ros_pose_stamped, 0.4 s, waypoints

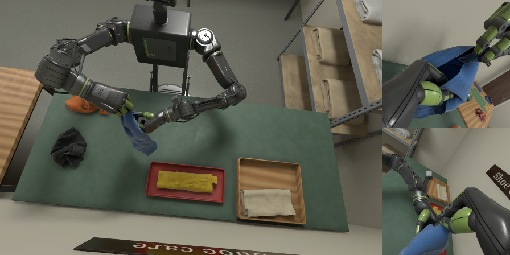R 525 -27 425, 0 30 -95, 20 93 30, 0, tips 15 42 125, 23 47 124, 6 50 127, -10 43 56, -22 42 51. L 516 -49 318, -23 -97 -9, -97 23 -1, 0, tips 15 -40 125, 23 -52 126, 6 -51 127, -10 -43 56, -22 -42 51. Base. Camera 780 164 1005, -34 4 -94, -9 99 8
right_pose: {position: {x: 0.5249, y: -0.0266, z: 0.4247}, orientation: {x: -0.097, y: -0.983, z: -0.153, w: 0.017}}
right_gripper: {position: 0.0000}
right_thumb: {thumb_x: 0.0148, thumb_y: 0.0419, thumb_z: 0.1245}
right_index: {index_x: 0.0233, index_y: 0.0465, index_z: 0.1245}
right_middle: {middle_x: 0.0064, middle_y: 0.0500, middle_z: 0.1266}
right_ring: {ring_x: -0.0100, ring_y: 0.0432, ring_z: 0.0558}
right_little: {little_x: -0.0218, little_y: 0.0419, little_z: 0.0509}
left_pose: {position: {x: 0.5163, y: -0.0488, z: 0.3178}, orientation: {x: 0.457, y: -0.582, z: 0.418, w: 0.527}}
left_gripper: {position: 0.0000}
left_thumb: {thumb_x: 0.0145, thumb_y: -0.0402, thumb_z: 0.1254}
left_index: {index_x: 0.0234, index_y: -0.0518, index_z: 0.1260}
left_middle: {middle_x: 0.0065, middle_y: -0.0509, middle_z: 0.1270}
left_ring: {ring_x: -0.0100, ring_y: -0.0433, ring_z: 0.0557}
left_little: {little_x: -0.0219, little_y: -0.0420, little_z: 0.0508}
base: {forward: 0.0000, left: 0.0000, turn_left: 0.000}

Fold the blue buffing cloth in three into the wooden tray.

right_pose: {position: {x: 0.5214, y: -0.0479, z: 0.4152}, orientation: {x: -0.223, y: -0.963, z: -0.149, w: 0.030}}
right_thumb: {thumb_x: 0.0211, thumb_y: 0.0819, thumb_z: 0.1009}
right_index: {index_x: 0.0173, index_y: 0.0299, index_z: 0.1154}
right_middle: {middle_x: 0.0035, middle_y: 0.0286, middle_z: 0.1120}
right_ring: {ring_x: -0.0104, ring_y: 0.0427, ring_z: 0.0558}
right_little: {little_x: -0.0214, little_y: 0.0419, little_z: 0.0509}
left_pose: {position: {x: 0.5081, y: -0.0280, z: 0.3267}, orientation: {x: 0.501, y: -0.589, z: 0.411, w: 0.483}}
left_thumb: {thumb_x: 0.0208, thumb_y: -0.0838, thumb_z: 0.1009}
left_index: {index_x: 0.0183, index_y: -0.0310, index_z: 0.1157}
left_middle: {middle_x: 0.0036, middle_y: -0.0279, middle_z: 0.1120}
left_ring: {ring_x: -0.0101, ring_y: -0.0436, ring_z: 0.0555}
left_little: {little_x: -0.0213, little_y: -0.0412, little_z: 0.0514}
base: {forward: -0.0001, left: 0.0000, turn_left: 0.000}
